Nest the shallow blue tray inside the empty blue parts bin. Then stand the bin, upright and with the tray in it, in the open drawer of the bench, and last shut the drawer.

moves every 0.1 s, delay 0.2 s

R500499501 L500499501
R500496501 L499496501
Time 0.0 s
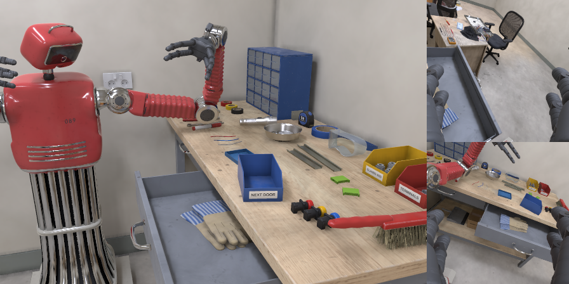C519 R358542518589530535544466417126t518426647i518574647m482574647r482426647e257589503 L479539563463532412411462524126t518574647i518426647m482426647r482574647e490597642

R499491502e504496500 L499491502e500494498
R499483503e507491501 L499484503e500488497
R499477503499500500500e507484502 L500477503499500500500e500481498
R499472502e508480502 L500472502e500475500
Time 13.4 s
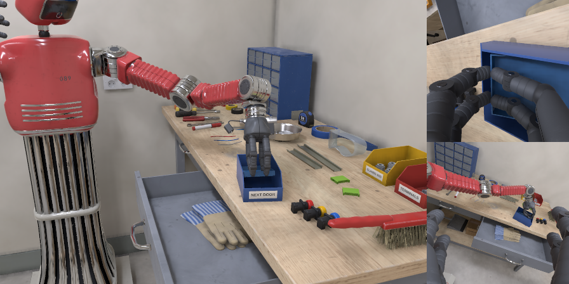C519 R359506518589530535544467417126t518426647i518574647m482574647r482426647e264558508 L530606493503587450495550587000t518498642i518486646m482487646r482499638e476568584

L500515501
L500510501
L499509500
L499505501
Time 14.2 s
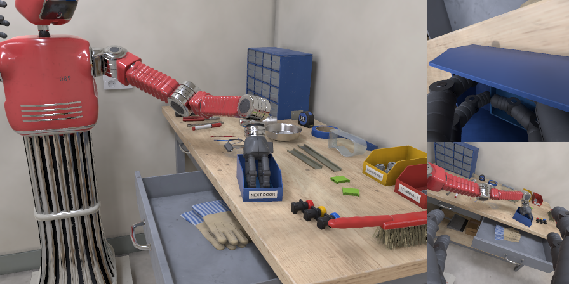C519 R358506518589530535544467417126t518426647i518574647m482574647r482426647e264558508 L530618493503587450495550587000t518498642i518486646m482486646r482499638e474573584

Lt500495495i500490499m500490499r500493498
L500499500t500495495i500492498m500492498r500492498
L500498500i500492497m500492497r500493498
Lt500500501i500490500m500491500r500497499
Lt500502503i500494502m500488502r500502501
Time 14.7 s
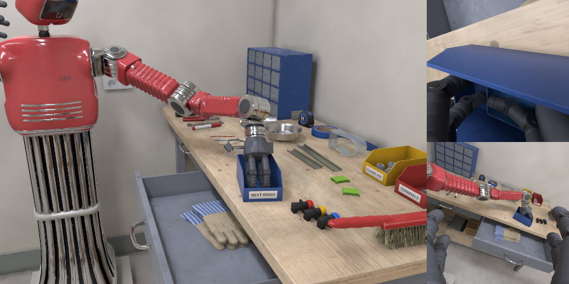C519 R359506518589530535544467417126t518426647i518574647m482574647r482426647e264558508 L530618493503587450495550587000t518494637i518478646m482478645r482493637e474573584

Lm500494502r500505501
Lt500502501m500499501r500505501
Lm500503501
Lt500501500
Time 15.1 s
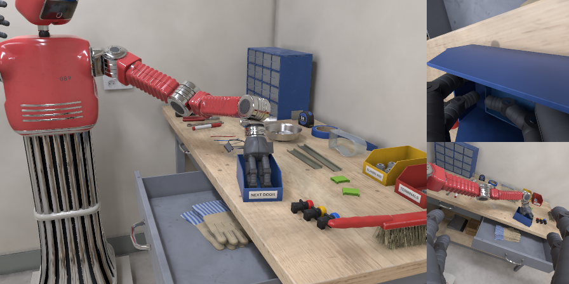C519 R358506518589530535544467417126t518426647i518574647m482574647r482426647e264558508 L530618493503587450495550587009t518495639i518470646m482467646r482492637e474573584

hold
hold
L500488501t500524507i500509500m500510500r500525509
L500476502t500528507i500506500m500506500r500528509
L499462505t500527506i500501500m500501500r500528508
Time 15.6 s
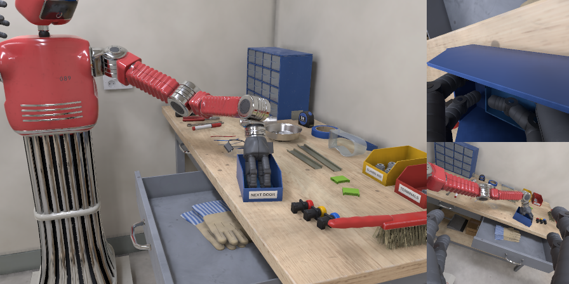C519 R358506518589530535544467417126t518426647i518574647m482574647r482426647e264558508 L530618493503587450495550587009t518496639i518471647m482470647r482496637e474573584

L499453508t500517502i500494500m500494500r500519503
L500449512499498501500t500513501i500490500m500490500r500514501
L499450514499496504500t500512500i500489500m500489500r500513500
L499464519497489510500t500511500i500488500m500488500r500512500
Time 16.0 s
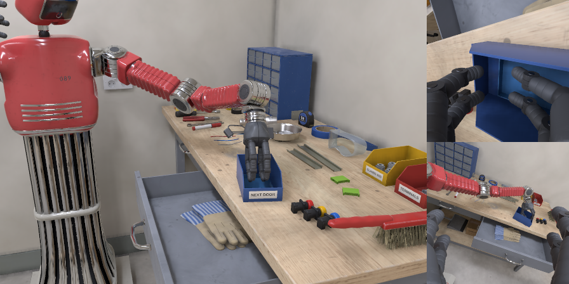C519 R358506518589530535544467417126t518426647i518574647m482574647r482426647e264558508 L530605494503587450495550587036t518526647i518474647m482474647r482525647e477570585

L499478521495482515500t500511500i500488500m500488500r500512500
L501491523494478518500t500511500i500488500m500488500r500512500
L501494523494477519500t500511500i500488500m500488500r500512500e507515526
L500495522494478519500t500511500i500488500m500488500r500512500
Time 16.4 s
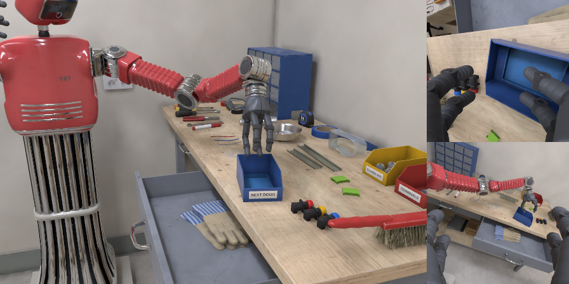C519 R358506518589529536544467417126t518426647i518574647m482574647r482426647e264558508 L530590501501585447476552582064t518540647i518461647m482461647r482539647e480569591

L499495522493478519500t500511500i500488500m500488500r500512500
L499496522493478519500t500512500i500488500m500488500r500512500
L500496523494477519500t500512499i500488499m500488499r500512499
L500495521494478519500t500512499i500488499m500488499r500512499
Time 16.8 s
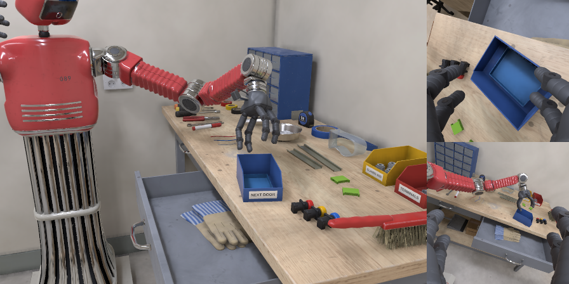C519 R358506519589530536544467417126t518426647i518574647m482574647r482426647e264558508 L530588510497579439439547564092t518554647i518446647m482446647r482554647e482575602

L499495521494478519500t500511500i500488500m500488500r500512500
L499496521494478519500t500509500i500491500m500491500r500510500
L499496522494477519500i500495500m500495500r500505500
L499496520494479518500
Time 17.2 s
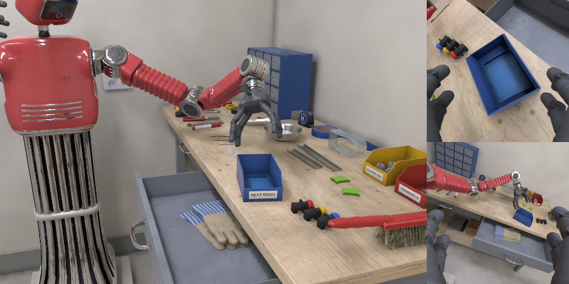C519 R358506518589530536544467417126t518426647i518574647m482574647r482426647e265558508 L530587518498572431411530535122t518569647i518431646m482431647r482569646e482583612

L499496519495481516500
L499496514496485512500
L499497510497490508500
L500498505499495504500
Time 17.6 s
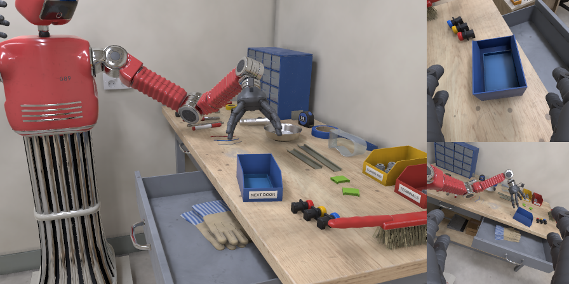C519 R358506519589530536544467417126t518426647i518574647m482574647r482426647e265558508 L530585526502566425401510507126t518574647i518426646m482426647r482574647e479590619

hold
L500499500500500500500
hold
L499500500
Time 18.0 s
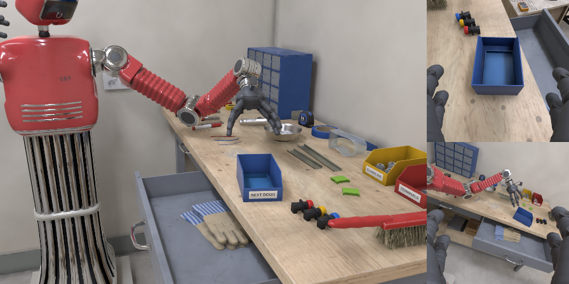C519 R358506519589530536544467417126t518426647i518574647m482574647r482426647e264558508 L530585529505564424400500494126t518574647i518426646m482426647r482574647e478593620

L499506498
L500514494
L500522490
L500527487
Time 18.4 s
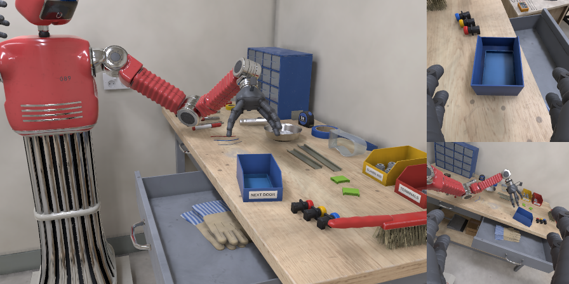C519 R358506519589530535544467417126t518426647i518574647m482574647r482426647e264558508 L530586529505564423400500494126t518574647i518426646m482426647r482574647e478593620

L500527486
L500523486
L500518487
L500514488
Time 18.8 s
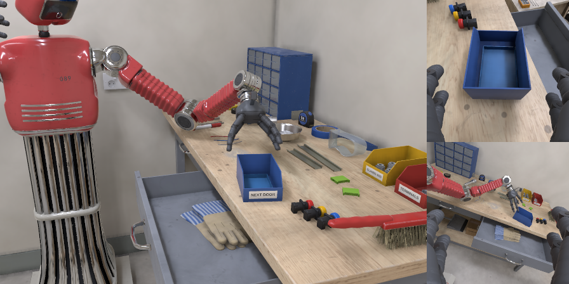C519 R358506519589530535544467417126t518426647i518574647m482574647r482426647e264558508 L530596523504564424400500494126t518574647i518426646m482426647r482574647e475597618

L500513488
L501511488
L500509489
L500508491
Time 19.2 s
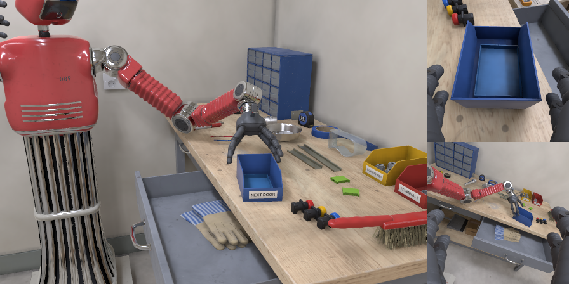C519 R358506519589530535544467417126t518426647i518574647m482574647r482426647e264558508 L530604518505564424400500494126t518574647i518426646m482426647r482574647e473599615

L500505495
hold
hold
hold
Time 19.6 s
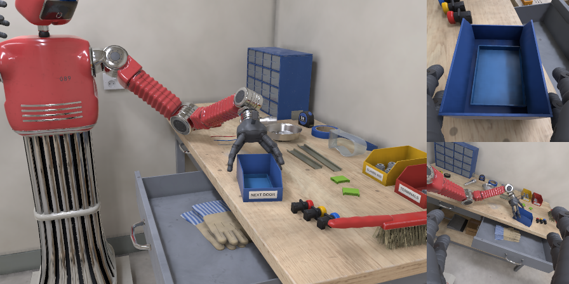C519 R358506518589530535544467417126t518426647i518574647m482574647r482426647e264558508 L530607514504564424400500494126t518574647i518426646m482426647r482574647e472599612

Lt500496500i500504500m500504500r500496500
Lt500493500i500508500m500507500r500493500
Lt500490500i500510500m500510500r500490500
Lt500489500i500510500m500510500r500490500
Lt500491500i500510500m500510500r500490500
Lt500493500i500511500m500511500r500489500
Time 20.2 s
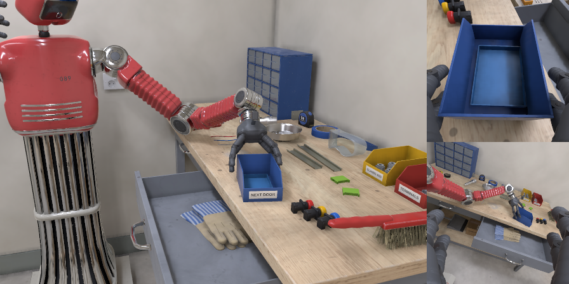C519 R358506519589530535544467417126t518426647i518574647m482574647r482426647e264558508 L530608514505564423400500494118t518567647i518434647m482433647r482567647e472599612

Lt500495500i500512500m500511500r500489500
Lt500503501i500505501m500504501r500495501
Lt500496502i500514502m500513502r500485502
Lt500487502i500523501m500522501r500474501
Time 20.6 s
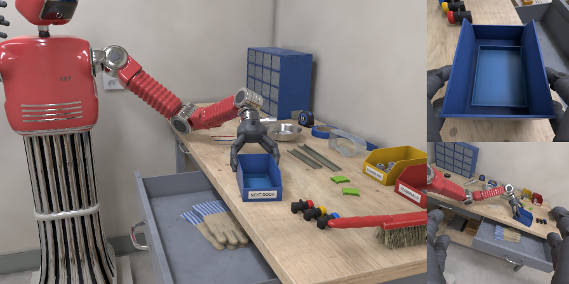C519 R358506519589530535544467417126t518426647i518574647m482574647r482426647e264558508 L530608514505564424400500494101t518559647i518442646m482442646r482559646e472599612

Lt500484502i500525501m500524501r500471501
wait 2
L500489501t500487501i500525500m500524500
L500479500
L498469498
L494468494500499501500
